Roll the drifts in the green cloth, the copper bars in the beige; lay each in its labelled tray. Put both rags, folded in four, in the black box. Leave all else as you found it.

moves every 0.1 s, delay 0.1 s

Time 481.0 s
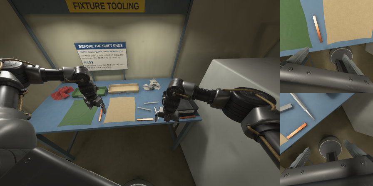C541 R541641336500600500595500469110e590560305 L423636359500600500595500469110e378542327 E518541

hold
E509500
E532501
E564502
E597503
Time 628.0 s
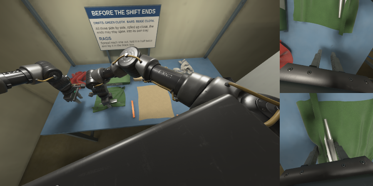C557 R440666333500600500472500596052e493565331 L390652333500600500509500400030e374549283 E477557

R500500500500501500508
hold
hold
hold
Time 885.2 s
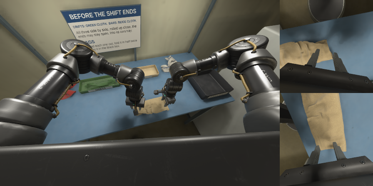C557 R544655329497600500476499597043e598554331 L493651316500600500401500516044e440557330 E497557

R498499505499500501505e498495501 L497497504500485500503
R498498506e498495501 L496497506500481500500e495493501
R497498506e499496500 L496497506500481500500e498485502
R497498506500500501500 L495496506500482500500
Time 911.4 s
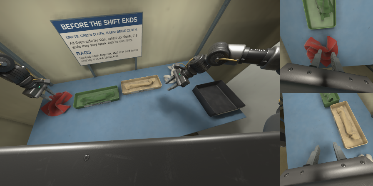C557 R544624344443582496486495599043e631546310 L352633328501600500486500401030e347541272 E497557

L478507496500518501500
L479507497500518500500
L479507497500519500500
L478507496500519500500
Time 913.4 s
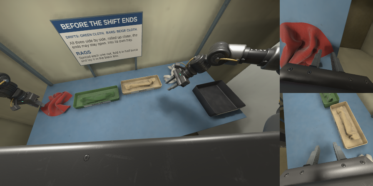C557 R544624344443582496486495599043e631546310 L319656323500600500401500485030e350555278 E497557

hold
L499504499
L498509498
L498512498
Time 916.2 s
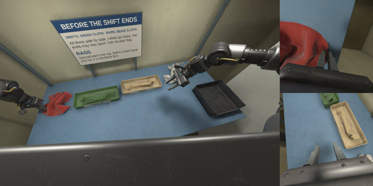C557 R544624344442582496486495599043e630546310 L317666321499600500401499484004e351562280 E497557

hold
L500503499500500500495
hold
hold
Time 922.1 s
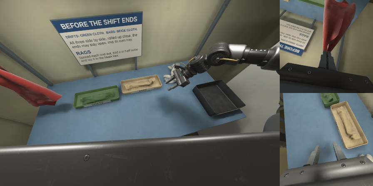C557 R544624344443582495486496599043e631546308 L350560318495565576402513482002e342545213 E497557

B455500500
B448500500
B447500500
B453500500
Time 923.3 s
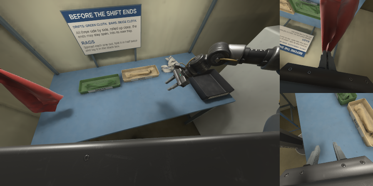C557 R544624344443582496486495599043e631546310 L350559319495564576402513482002e342545215 E497557

hold
hold
hold
hold
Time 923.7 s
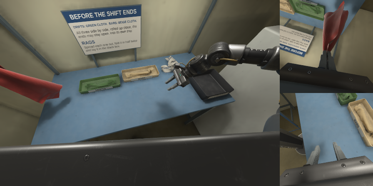C557 R544624344443582496486495599043e631546310 L350559319495564576402513482002e342545215 E497557

hold
hold
hold
hold
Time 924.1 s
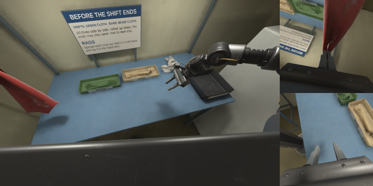C557 R544624344443582496486495599043e631546310 L350559319495564576402513482002e342545215 E497557

R499499504499500502503 L518500506499502496500e500493508
R497497508499499504500 L537499511497504492500e498487518
R497497511499499505500 L546499514496504491500e495490525
R498498511499499505500 L546500514497504490500e497495529
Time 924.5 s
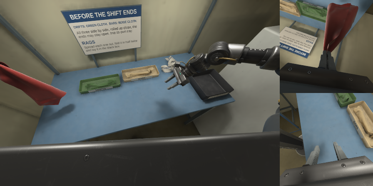C557 R543623347439579494485496599046e630547311 L362559322503567574403521485002e341541222 E497557

R497498510499499505500 L545500514497505490500e498500532
R496497509499499505500 L544499513497505490500
R497497509499499505500 L539499511497504491500
R497497508499499504500 L536498511497504492500
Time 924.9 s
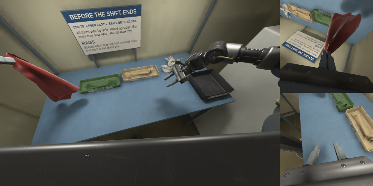C557 R542621351433574492484496599046e629548312 L380558328517569571406534490002e340543238 E497557

R497498508499500504503e498501501 L536499511497504492500e502503534
R497498509499500504500e497503503 L540499512497504491500e504497530
R497497509499499505500 L544498512497504491500e504494529
R498497510499499505500 L545498512497505490500e506492527
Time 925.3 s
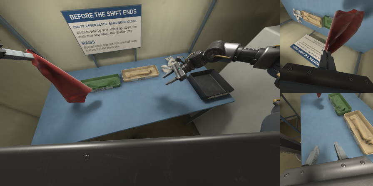C557 R541620355429570490483497598049e628550313 L397558333530569566411545493002e341543252 E497557

R498497511499499505500 L544498513497505490500e506491524
R497497510499499505500 L544498513496505490500e506491525
R496498509498499505500 L544498512496505491500e510492530
R497497508498499505500 L544499511494505493500e511491534
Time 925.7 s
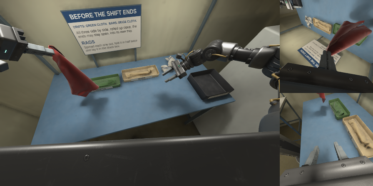C557 R540619359424564488482497598049e625551315 L416557338543568559417556496002e344539264 E497557

R498498508499500505500 L543501511492506495500e515488537
R499499508499500504500 L541501510491506495500e517489536
R498499507499499504500 L542500510491506495500
R498498507499499505500 L542501510491506495500
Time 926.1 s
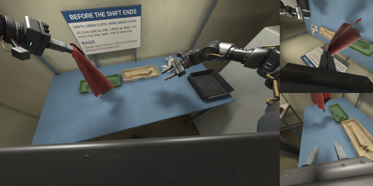C557 R539618362420559486481498598049e623553317 L434557343553571546421562496002e351535280 E497557

R498499508498499505500 L541501510492506495500
R498499508498499504500 L542501510492506495500
R498498507499500504500 L541500510491506495500
R498498507499500505500 L542500510491506495500
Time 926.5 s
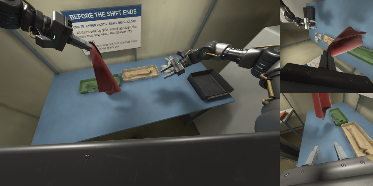C557 R538617366417553484480499598049e621555318 L451557347562572532425566494002e362534296 E497557

R499498507498499505500 L542500509491506495500
R498498508498499504500 L542500510492506496500
R498499506499500503500 L536499509493505496500
R499500503500500502500 L525499506495503497500
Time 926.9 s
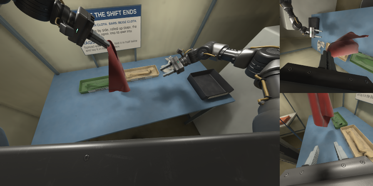C557 R537617369414547482479500598049e618557320 L469557351568571517429570492002e375533308 E497557

L517500503497501498500
L515500502498501499500
L514500503498501500500
L514500504497501500500e512494507
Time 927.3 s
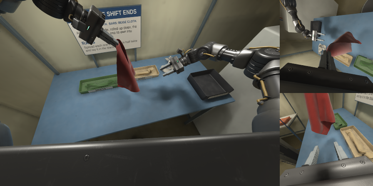C557 R537616369414547482479500598049e618557320 L476557353569571513430570490002e381533313 E497557

L513500504
L507500501499500499500
hold
hold
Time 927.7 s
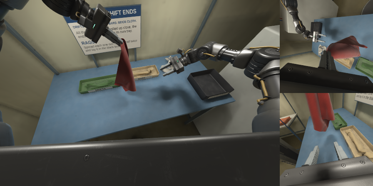C557 R537616369414547482479500598049e618557320 L479557354570571511430571489002e383532314 E497557

hold
hold
hold
R501501500
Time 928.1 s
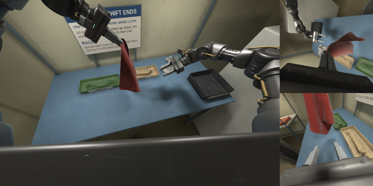C557 R537616369414547482479500598049e618557320 L479557354570571511430571489002e383532314 E497557

R500501500
hold
hold
hold
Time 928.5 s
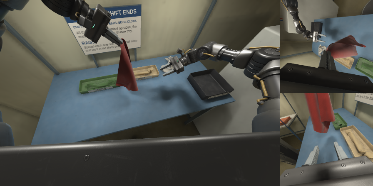C557 R537616369414547482479500598049e618557320 L479557354570571511430571489002e383532314 E497557

hold
hold
hold
hold
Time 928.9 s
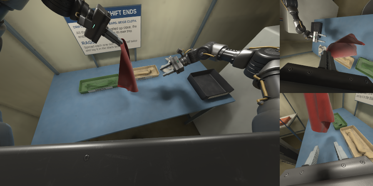C557 R537616369414547482479500598049e618557320 L479557354570571511430571489002e383532314 E497557

hold
hold
hold
hold
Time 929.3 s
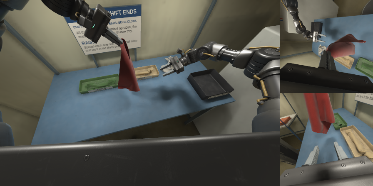C557 R537616369414547482479500598049e618557320 L479557354570571511430571489002e383532314 E497557

hold
hold
hold
hold
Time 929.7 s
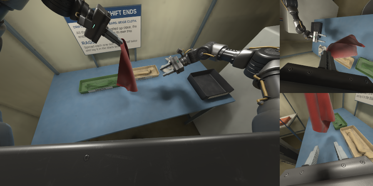C557 R537616369414547482479500598049e618557320 L479557354570571511430571489002e383532314 E497557

hold
hold
hold
hold
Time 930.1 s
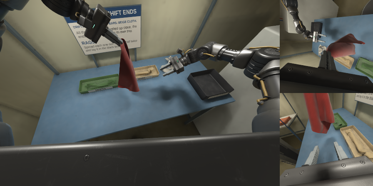C557 R537616369414547482479500598049e618557320 L479557354570571511430571489002e383532314 E497557

hold
hold
hold
hold
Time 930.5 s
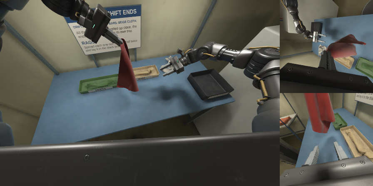C557 R537616369414547482479500598049e618557320 L479557354570571511430571489002e383532314 E497557

hold
hold
hold
hold
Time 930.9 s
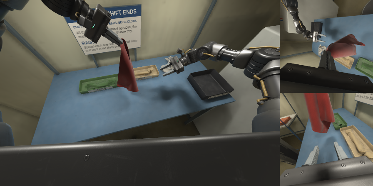C557 R537616369414547482479500598049e618557320 L479557354570571511430571489002e383532314 E497557

hold
hold
hold
hold
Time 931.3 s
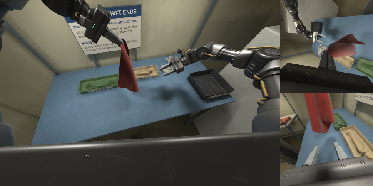C557 R537616369414547482479500598049e618557320 L479557354570571511430571489002e383532314 E497557

hold
hold
hold
hold
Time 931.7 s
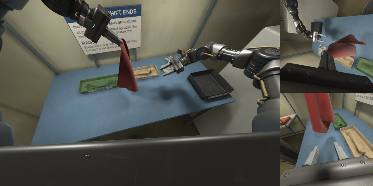C557 R537616369414547482479500598049e618557320 L479557354570571511430571489002e383532314 E497557

hold
hold
hold
hold
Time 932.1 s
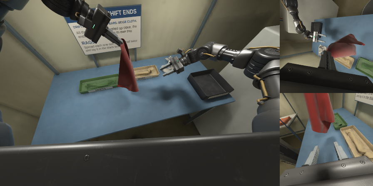C557 R537616369414547482479500598049e618557320 L479557354570571511430571489002e383532314 E497557

hold
hold
hold
hold
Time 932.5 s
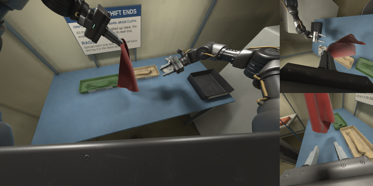C557 R537616369414547482479500598049e618557320 L479557354570571511430571489002e383532314 E497557

hold
hold
hold
hold
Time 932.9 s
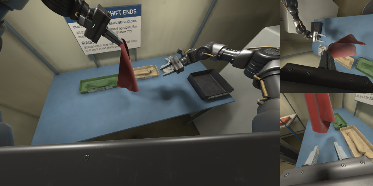C557 R537616369414547482479500598049e618557320 L479557354570571511430571489002e383532314 E497557

hold
hold
hold
hold
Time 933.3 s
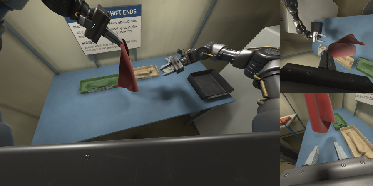C557 R537616369414547482479500598049e618557320 L479557354570571511430571489002e383532314 E497557

hold
R499501497500503500500 L501501502499492500500
R497502494500506501500 L502501504498484500500
R497502491500508501500 L502501503498481499500
R497501491500508501500 L502500503498481499500
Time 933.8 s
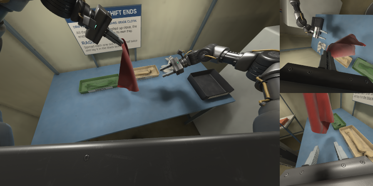C557 R536617367412546488486500599049e622560316 L479557355567571522434570475002e383532314 E497557

R497501492500508501500 L501500504497481499500e502491499
R497502493500508502500 L501500504497481500500e503483498
R497503493500508502500 L501501504498480500500e505483499
R497502492500507501500 L501502503498480500500e508485501
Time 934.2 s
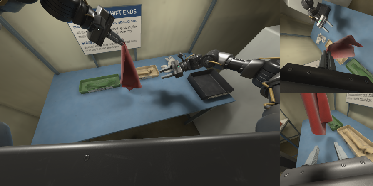C557 R535618364410544498498500600049e629564310 L480557357559572537444570455002e384527313 E497557

R497502491500507501500 L501501503497481500500e509480500
R497501492500508501500 L500501503497481499500e511476499
R497502492500508501500 L500501503498481499500e513473498
R497502492500508501500 L500501503498481500500e517472498
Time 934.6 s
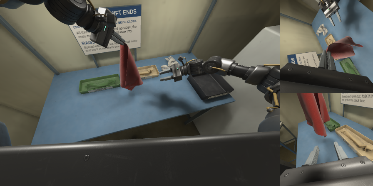C557 R533619360410543509509500600049e633567305 L480558358547573550460568438002e389518313 E497557

R497502492500507501500 L500501503497481500500e520469497
R497502493500507501500 L500501502497480499500e522466495
R496501493500508501500 L500501503497481497500e520470494
R494501494500508501500 L500501503496482495500
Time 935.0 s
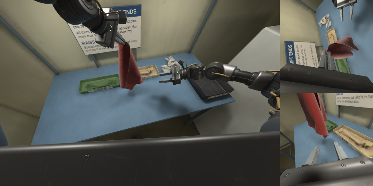C557 R532619357411542518520500598049e636569301 L480558360533574558481566427002e397505311 E497557

R493500495501507501500 L500500503496482493500e516487499
R493500495501507501500 L500501504496482493500e516483497
R493501495500507501500 L500501504496482493500e517484497
R494500494500507501500 L501500503496482493500e518484496
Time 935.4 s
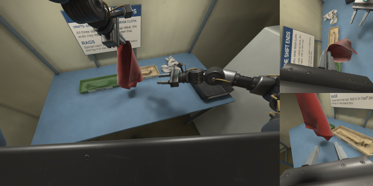C557 R529619355413541528531500595049e637571298 L480559361525575561507562422002e404499311 E497557

R494500494500507501500 L501501503496482494500e518483495
R494500494501508501500 L501501503496482494500
R494501494501508501500 L501501503496482493500e517490499
R494501495500507501500 L500501503496482493500e518486495
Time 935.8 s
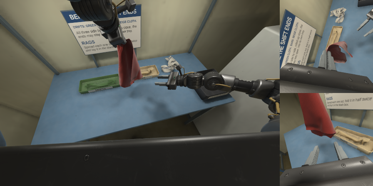C557 R526619353416540538541500591049e637574297 L481559363516577562534555424002e412493310 E497557

R493500495500507501500 L500501503496482493500
R493500494500507501500 L501501502496482493500e516493498
R494500494501507501500 L501501502496482493500e518489495
R494501494501507501500 L500501502496483494500
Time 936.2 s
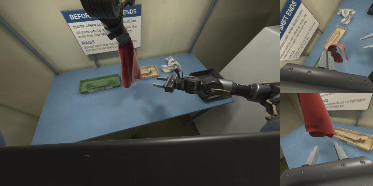C557 R524619350420538547551500586049e637577296 L481559364507579561558546433002e420488308 E497557

R494500494500508501500 L501501502496483493500e516494498
R494500495500507501500 L501501502496483493500e516494497
R496500497500504500500 L500501502498489496500
hold
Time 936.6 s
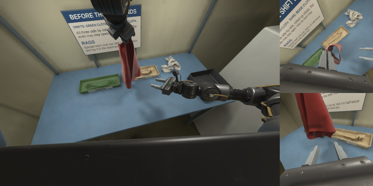C557 R522619348425538554558500581049e635581296 L481559365501582558575537446002e425486307 E497557

R500500500
hold
hold
hold
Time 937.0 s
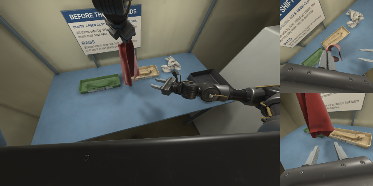C557 R522619348425538554558500581049e635581296 L481560365501582558575537446002e426486307 E497557

hold
hold
hold
hold
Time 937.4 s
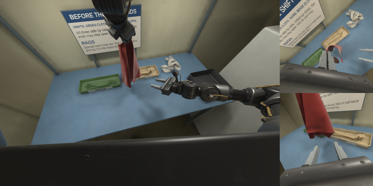C557 R522619348425538554558500581049e635581296 L481560365501582558575537446002e425486307 E497557

hold
hold
hold
hold
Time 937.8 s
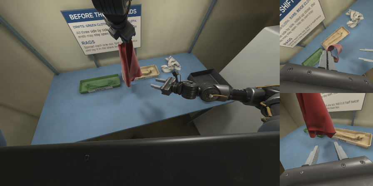C557 R522619348425538554558500581049e635581296 L481560365501582558575537446002e425486307 E497557

hold
hold
hold
hold
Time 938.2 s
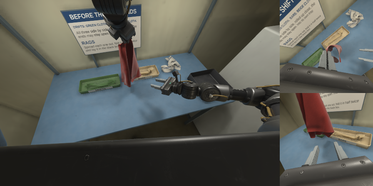C557 R522619348425538554558500581049e635581296 L481560365501582558575537446002e425486307 E497557

hold
hold
hold
hold
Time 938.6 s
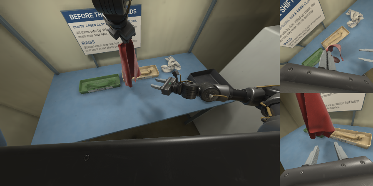C557 R522619348425538554558500581049e635581296 L481560365501582558575537446002e425486307 E497557

hold
hold
hold
hold
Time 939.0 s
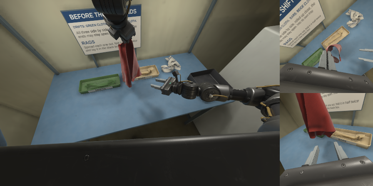C557 R522619348425538554558500581049e635581296 L481560365501582558575537446002e425486307 E497557

hold
hold
hold
hold
